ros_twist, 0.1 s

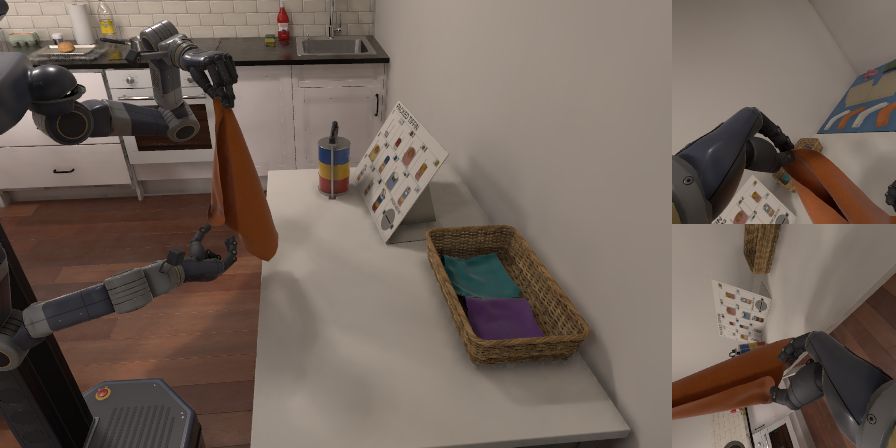R 440 -11 1018, 16 97 19, 75 1 -66, 41, tips 15 19 124, 24 75 125, 6 75 125, -10 40 66, -21 39 60. L 479 95 1283, 46 -41 -79, -58 53 -62, 0, tips 15 -36 126, 22 -49 125, 8 -48 126, -10 -43 56, -22 -42 51. Base. Camera 635 -859 1604, 6 83 -55, 100 -7 0

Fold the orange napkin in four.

right_twist: {linear: {x: 0.034, y: 0.022, z: 0.020}, angular: {x: -0.14, y: 0.01, z: 0.09}}
right_gripper: {position: 0.036}
right_thumb: {thumb_x: 0.000, thumb_y: 0.018, thumb_z: 0.000}
right_index: {index_x: 0.000, index_y: 0.000, index_z: 0.000}
right_middle: {middle_x: 0.000, middle_y: 0.014, middle_z: 0.000}
right_ring: {ring_x: 0.000, ring_y: 0.000, ring_z: 0.000}
right_little: {little_x: 0.000, little_y: 0.000, little_z: 0.000}
left_twist: {linear: {x: 0.000, y: 0.000, z: 0.000}, angular: {x: 0.00, y: 0.00, z: 0.00}}
left_gripper: {position: 0.000}
left_thumb: {thumb_x: 0.000, thumb_y: 0.000, thumb_z: 0.000}
left_index: {index_x: 0.000, index_y: 0.000, index_z: 0.000}
left_middle: {middle_x: 0.000, middle_y: 0.000, middle_z: 0.000}
left_ring: {ring_x: 0.000, ring_y: 0.000, ring_z: 0.000}
left_little: {little_x: 0.000, little_y: 0.000, little_z: 0.000}
cmd_vel: {linear: {x: 0.000, y: 0.000}, angular: {z: 0.00}}
